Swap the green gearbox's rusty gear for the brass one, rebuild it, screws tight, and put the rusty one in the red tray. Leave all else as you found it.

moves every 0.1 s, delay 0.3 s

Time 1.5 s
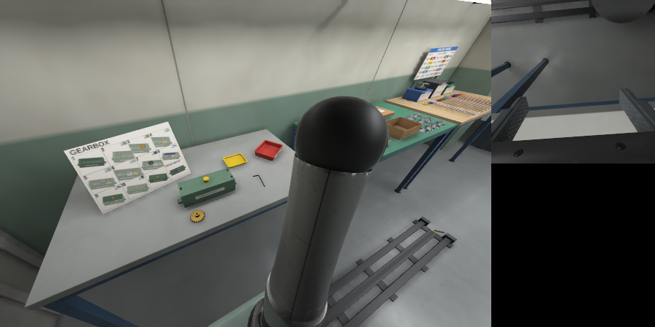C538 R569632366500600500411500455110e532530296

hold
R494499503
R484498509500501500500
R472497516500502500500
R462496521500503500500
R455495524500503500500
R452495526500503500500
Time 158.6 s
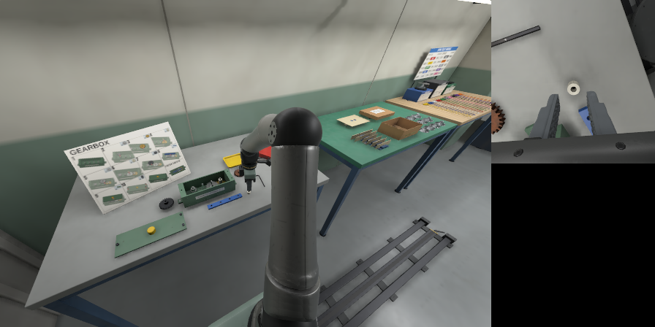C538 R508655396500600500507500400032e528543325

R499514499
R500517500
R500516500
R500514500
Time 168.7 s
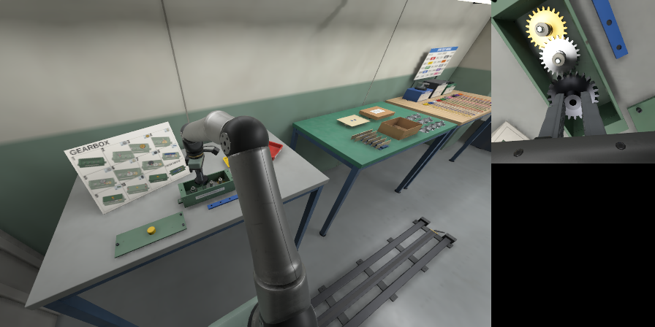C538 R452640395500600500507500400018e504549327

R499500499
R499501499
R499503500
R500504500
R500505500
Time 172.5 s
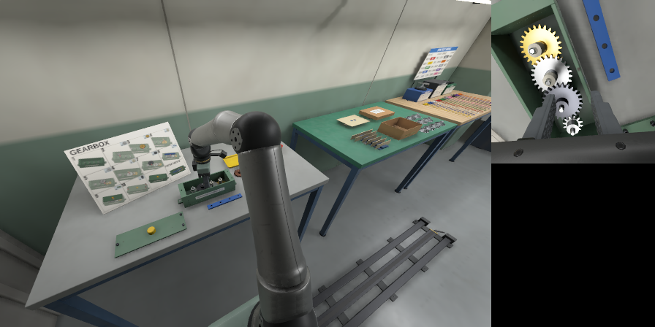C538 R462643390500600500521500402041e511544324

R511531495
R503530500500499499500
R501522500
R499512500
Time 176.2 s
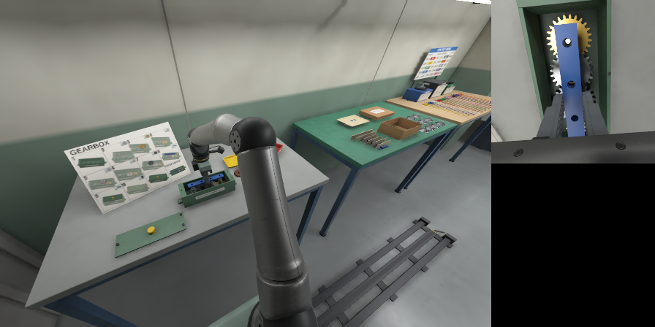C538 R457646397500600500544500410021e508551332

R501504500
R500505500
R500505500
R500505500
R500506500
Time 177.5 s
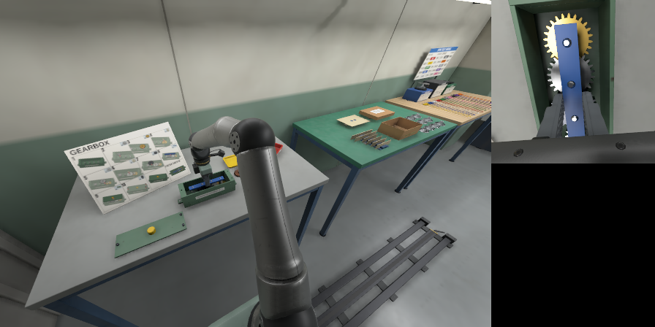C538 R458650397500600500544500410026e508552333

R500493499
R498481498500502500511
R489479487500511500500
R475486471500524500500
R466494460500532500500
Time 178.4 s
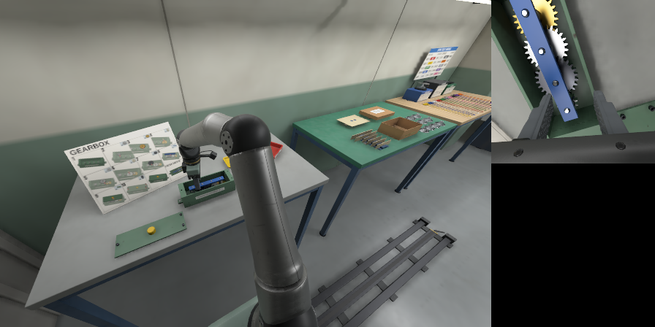C538 R448642386500600500514500401048e503546324

R461501455499537500500
R462502455499537500500
R463504456500537500500
R467512461500532500500
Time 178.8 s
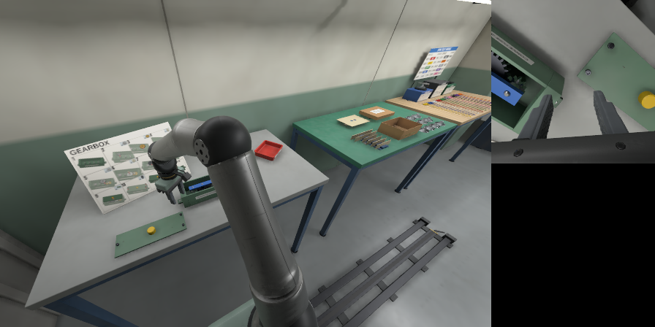C538 R431643366500600501460501409048e493543314

R474524470500525501500
R483529482500516501500
R492527491500507500500
R498518497500502500500
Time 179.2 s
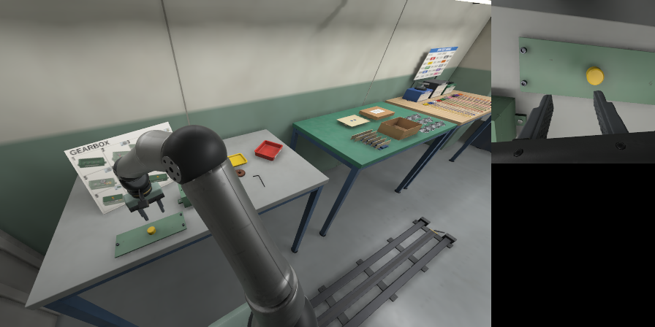C538 R415646347500600500418501442048e483544306

hold
hold
R500500501
hold
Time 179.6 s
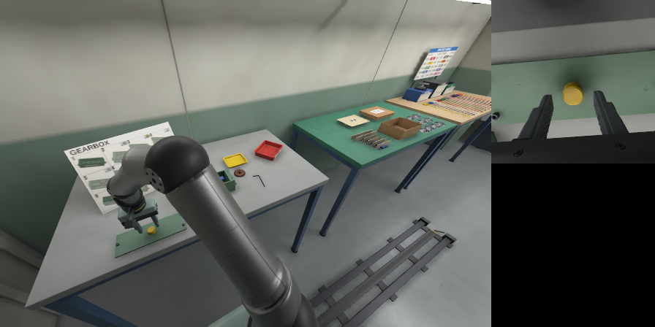C538 R411657342500600500411500455048e476548305

R500503500
R500508500
R500512501500499500500
R500512501
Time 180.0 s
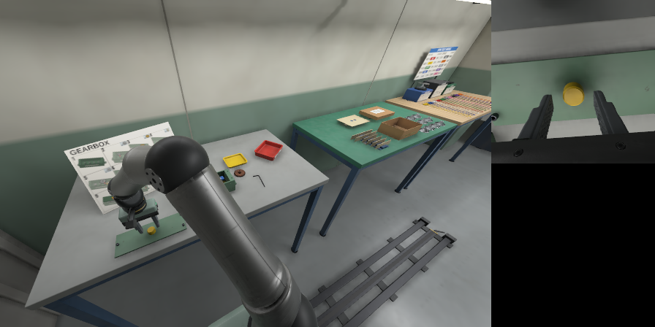C538 R411657342500600500411500455048e476548306

R500508500
R500503500
hold
R500500500500500500460
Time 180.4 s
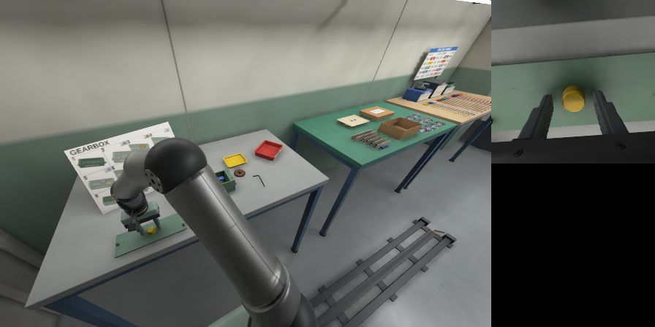C538 R411661342500600500411500455048e475550307

R500500500500500500460
R500500500500500500469
hold
R500497500
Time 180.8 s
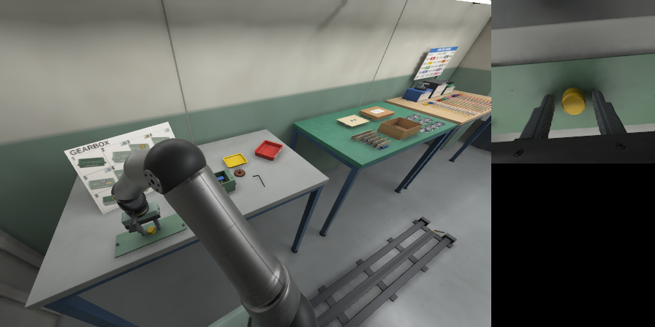C538 R411662342500600500411500455031e474550307

R500487500
R499473500
R500459500
R503452503
R512458515
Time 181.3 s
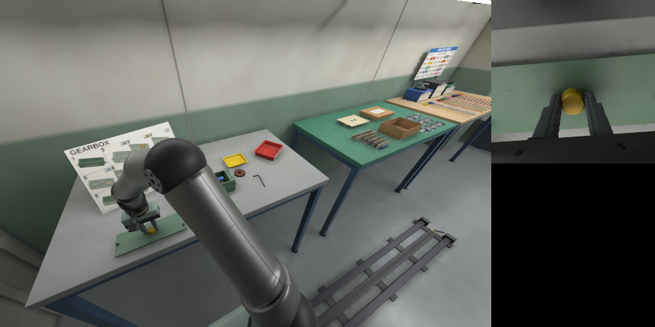C538 R411660342500600500411500455028e475549306

R523473527
R531487536
R535495540
R536498542500501500500
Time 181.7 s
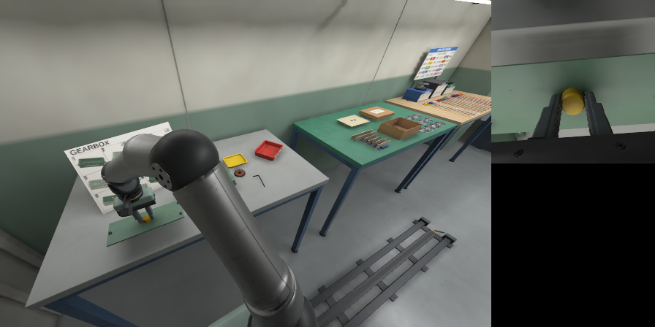C538 R413642345500600500411500454028e482543303

R536498543
R536498542
R537499542
R537499542
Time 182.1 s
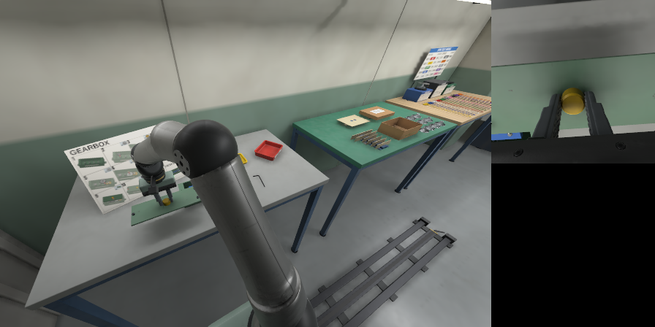C538 R428639362500600500411500455028e489542308

R536498542
R534498540
R531500535
R521506524
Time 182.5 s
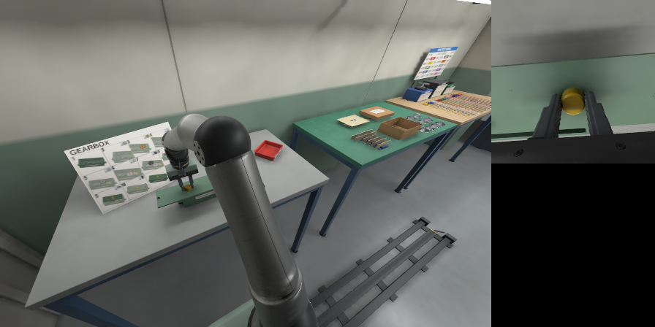C538 R444639381500600500411500455028e495544316

R511510513
R504507505
R501501501
hold
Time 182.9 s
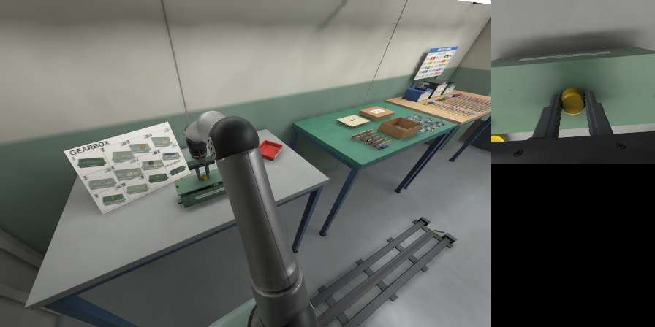C538 R457640396500600500411500455028e498547323

hold
hold
R500500499
R499501499500499500500
R499502499
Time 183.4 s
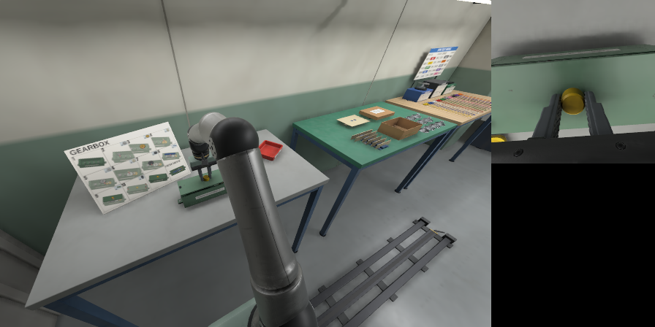C538 R458642397500600500411500455028e498548324

R500504499
R501505499
R500504500
hold
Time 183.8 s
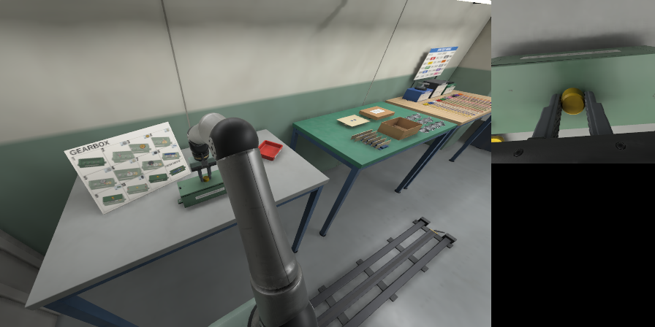C538 R457643397500600500411500454028e498548325

hold
hold
R500499500
hold
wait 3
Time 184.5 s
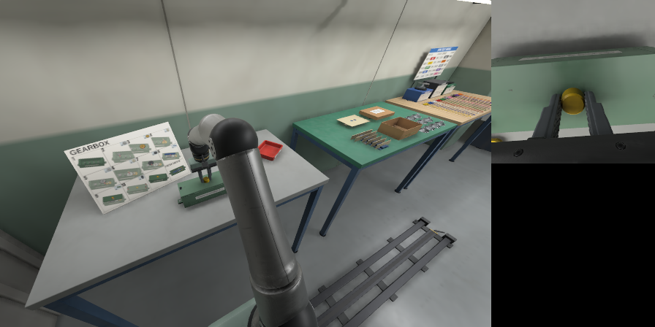C538 R457644397500600500411500454028e498549325

hold
hold
hold
R500499500500500500517
hold
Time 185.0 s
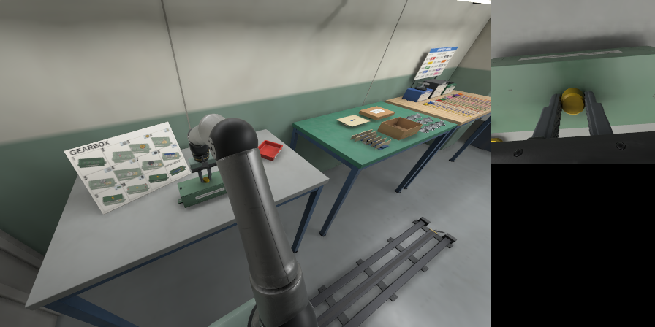C538 R457645397500600500411500454028e498549325

R500500500499499500500
R500495500500486500500
R500488499500467500477
R496485497500454500500
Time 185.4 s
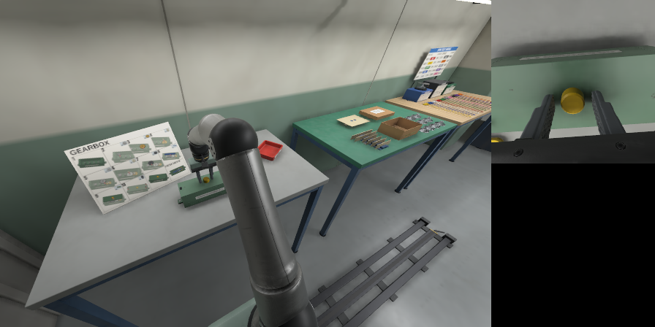C538 R457644397500600500411500455045e498549325

R489489495500449500500
R483494492500447500500
R480498490500446500500
R478501489500447500500
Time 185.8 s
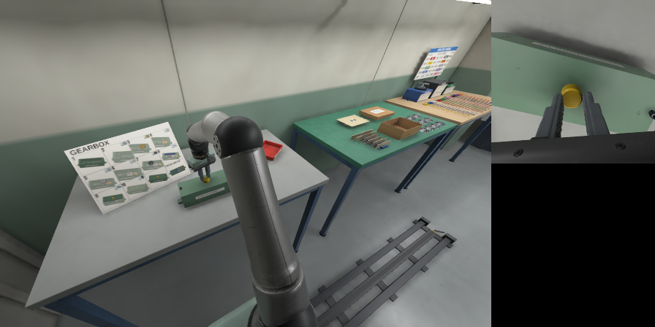C538 R457640397500600500438500421022e501548325

R477501489500447500500
R477501489500447500500
R478501489500447500500
R478500489500447500500
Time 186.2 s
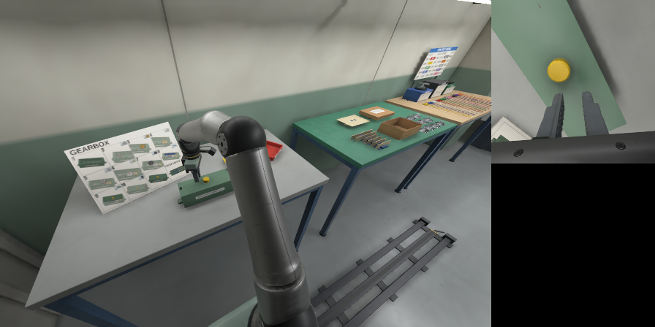C538 R448639392500600500515500401022e502549327

R478501490500447500500
R480504491500447500500
R485507492500447500500
R491510496500450501500
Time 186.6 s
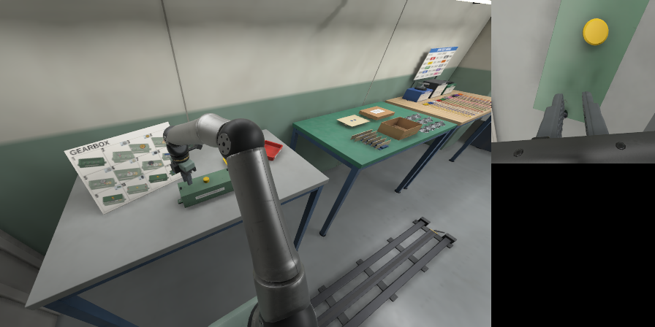C538 R438639387500600500583500444022e502551330

R496512498500456501500
R498509499500471500500
hold
R500501500500498500500
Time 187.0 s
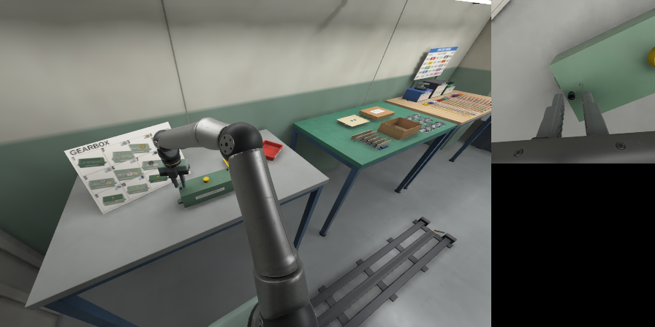C538 R431642384500600500598500520022e502556335

hold
R500500500500500500479
hold
hold
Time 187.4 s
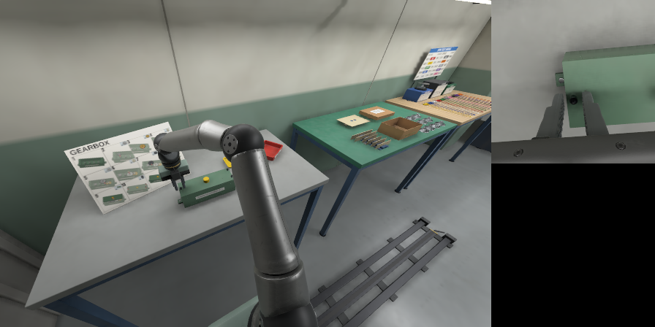C538 R431644384500600500589500545022e503557337

hold
R500500500500501500500
R500500500500518500500
R500500500500542500500
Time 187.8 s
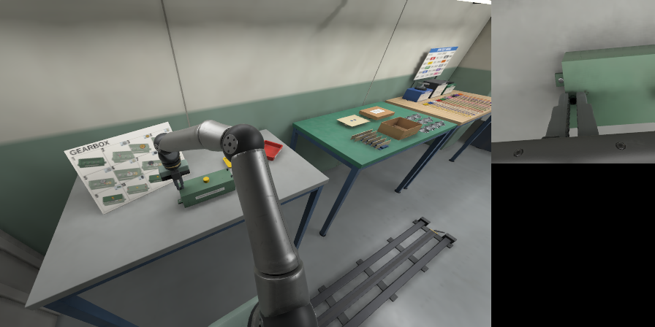C538 R431644384500600500589500545008e503557337

R500500500500555500500
R500500500500558500500
R500500500500558500500
R500500500500558500500
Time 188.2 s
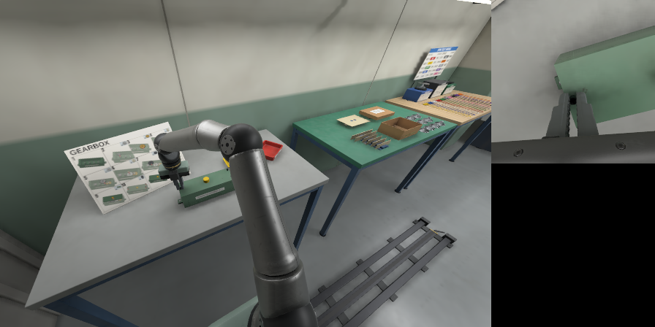C538 R431644384500600500599500515008e501556335

R500500500500558500500
R500500500500559500500
R500500500500559500500
R500500500500558500500
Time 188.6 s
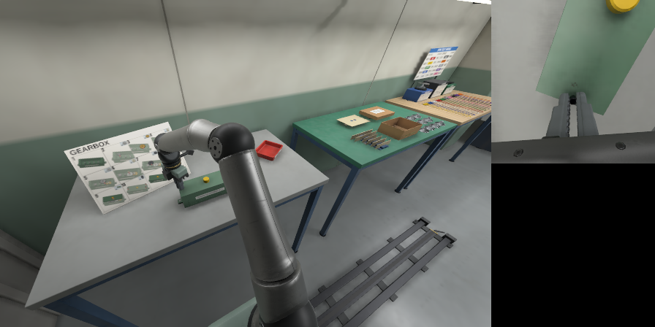C538 R431644384500600500574500433008e496553330

R500500500500558500500
R500500500499558500500
R500500500499558500500
R500500500500559500500
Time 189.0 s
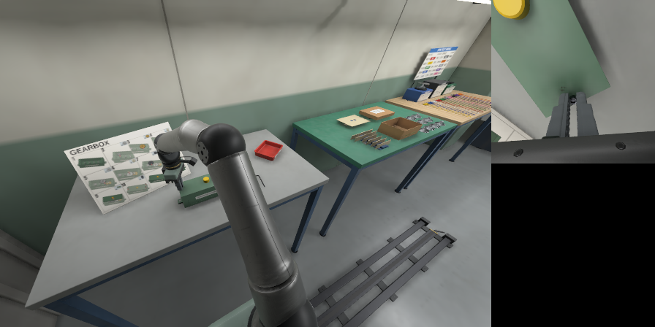C538 R431644384500600500494500400008e491552325

R500500500500559500500
R500500500500559500500
R500500500500558499500
R500500500500558500500
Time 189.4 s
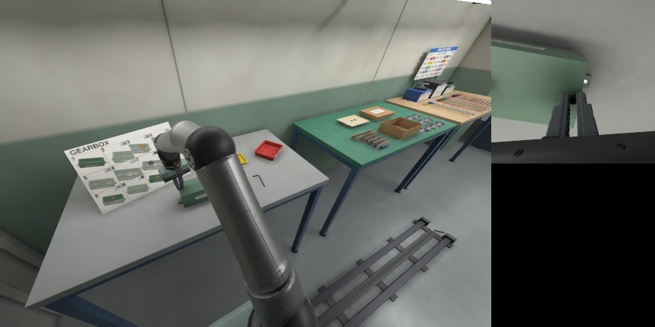C538 R431644384500600500418500443008e486551321

R500500500500558500500
R500500500500558500500
R500500500500558500500
R500500500500559500500
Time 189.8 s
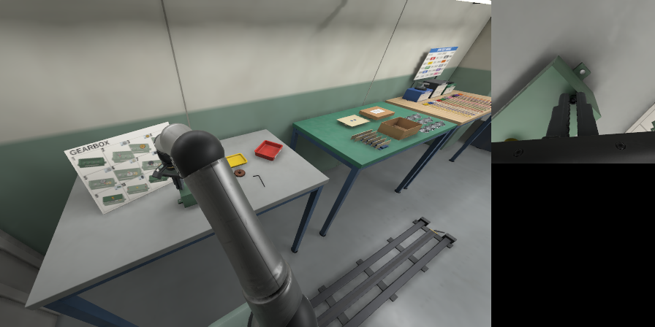C538 R431644384500600500404500528008e481551317

R500500500500559500500
R500500500500558500500
R500500500500558499500
R500500500500558499500
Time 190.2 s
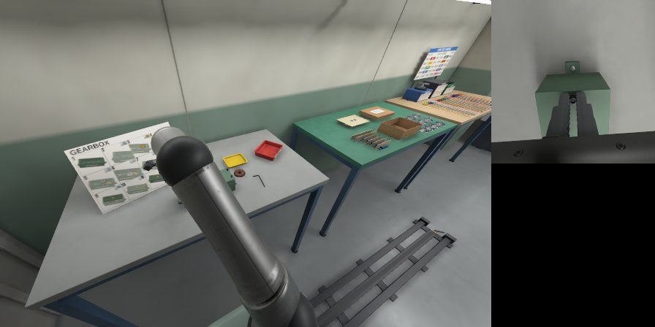C538 R431644384500600500462500593008e476552313

R500500500500541500500
R500500500500516500510
R500500500500503500508
R500500500500499500500
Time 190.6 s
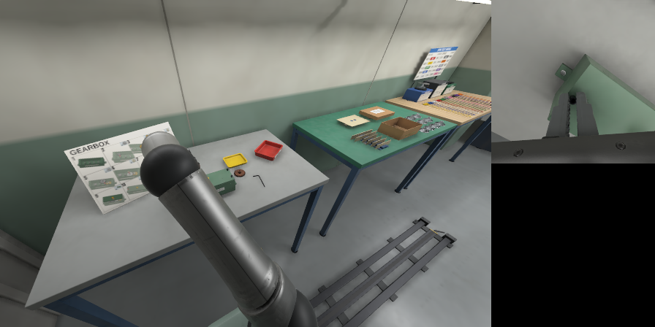C538 R431644384500600500549500587008e470554309

R500500500500482500500
R500500500500458500500
R501500500500445500500
R500500500500442500500
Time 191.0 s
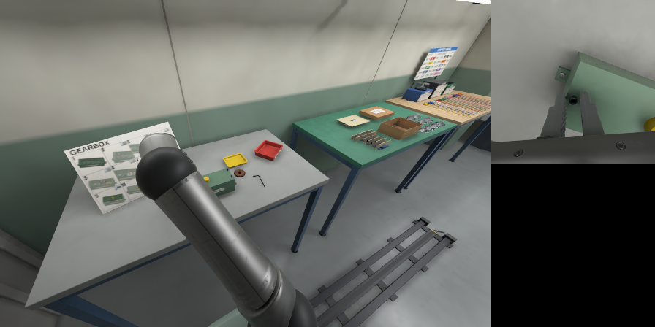C538 R431644384500600500561500580016e469555308

R500500500500441500500
R500500500500442501500
R500500500500442501500
R500500500500441500500
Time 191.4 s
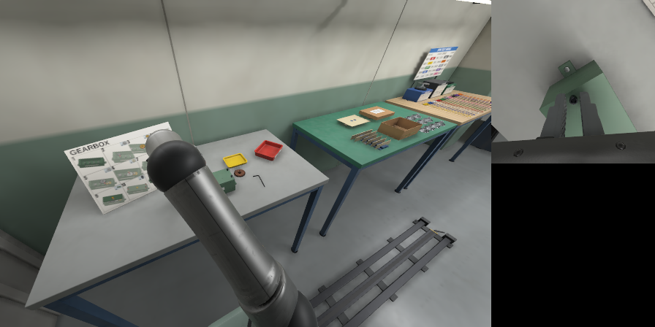C538 R431645384500600500490500600016e474553311

R500500500500441500500
R500500500500442500500
R500500500500442500500
R500500500500442500500
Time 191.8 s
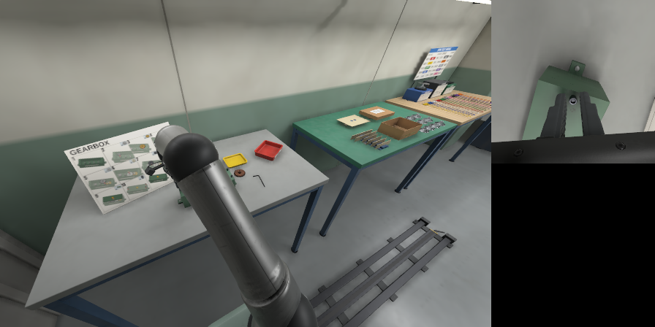C538 R431645384500600500416500554016e479552315

R500500500500442500500
R500500500500442500500
R500500500500441500500
R500500500500441500500
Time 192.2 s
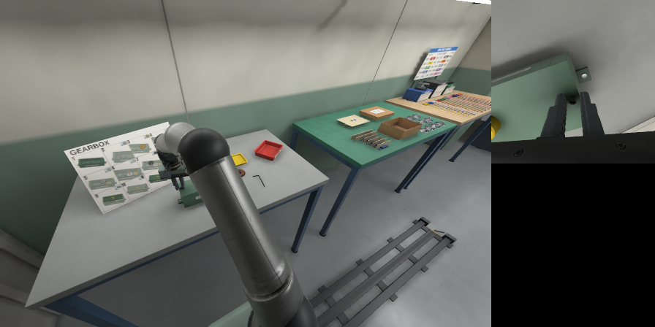C538 R431645384500600500405500468016e485551320

R500500500500442500500
R500500500500442500500
R500500500500442500500
R500500500500442500500
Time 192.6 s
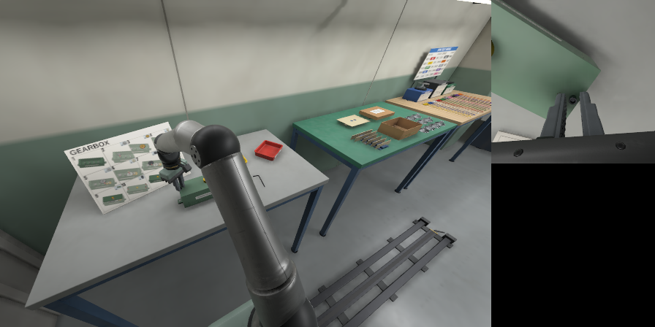C538 R431644384500600500466500406016e489552324

R500500500500442500500
R500500500500441500500
R500500500500442500500
R500501500500442500500
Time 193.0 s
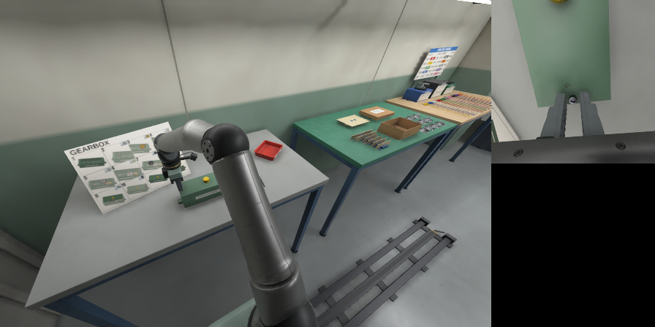C538 R431644384500600500552500414016e494553328

R500501500500441500500
R500500500500442501500
R500500500500460501500
R501500500500484500500
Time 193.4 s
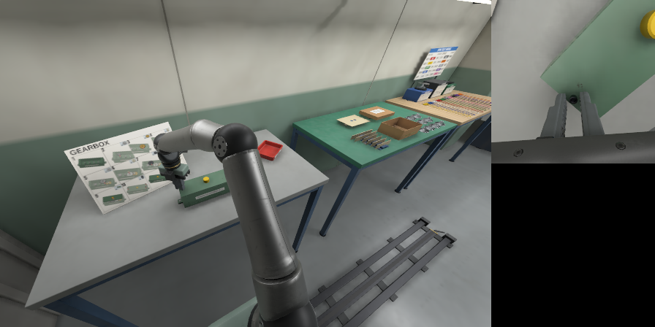C538 R431645384500600500599500487016e499555333

R500500500
R500500500500500500500
R500500500500500500484
hold
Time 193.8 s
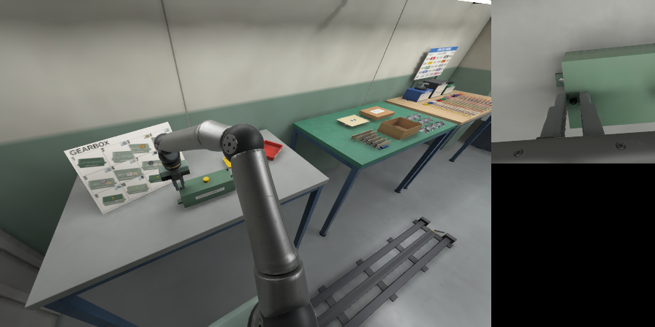C538 R431644384500600500590500544016e503557336

hold
hold
R500500500500501500500
R500500500500518500500
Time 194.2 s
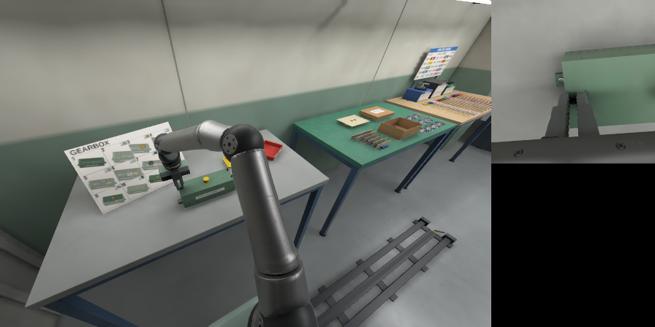C538 R431644384500600500589500545009e502557336

R500500500500542500500
R500500500500555500500
R500500500500558500500
R500500500500558500500
R500500500500558500500
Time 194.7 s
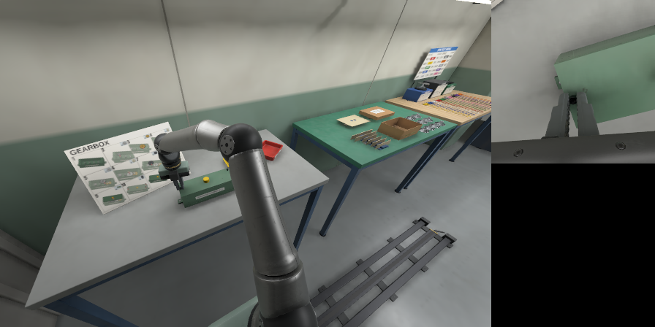C538 R431644384500600500599500515009e501556335

R500500500500558500500
R500500500500558500500
R500500500500558500500
R500500500500559500500
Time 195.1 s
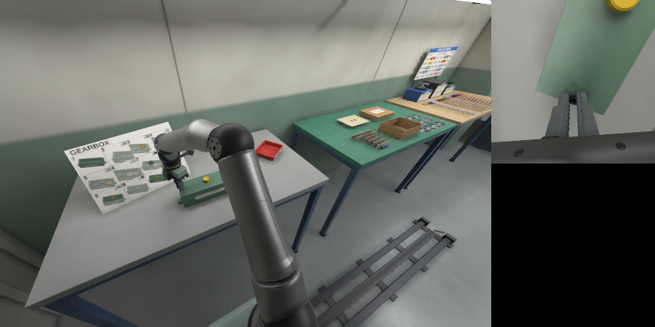C538 R431645384500600500574500433009e496553330

R500500500500559500500
R500500500499558500500
R500500500499558500500
R500500500500558499500
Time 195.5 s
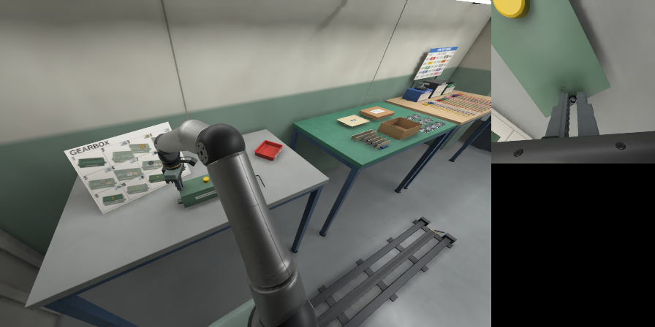C538 R431645384499600500493500400009e491552325

R500500500500558499500
R500500500500559500500
R500500500500559500500
R500500500500558500500
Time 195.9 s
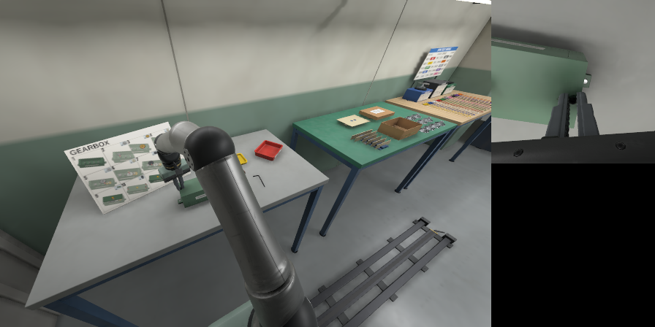C538 R431645384500600500418500442009e486551321

R500500500500558500500
R500500500500558500500
R500500500500558500500
R500500500500558500500
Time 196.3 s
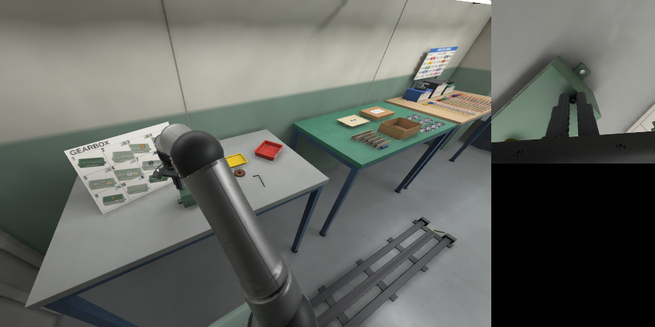C538 R431645384500600500404500528009e481552317

R500500500500559500500
R500500500500559499500
R500500500500558499500
R500500500500557500500
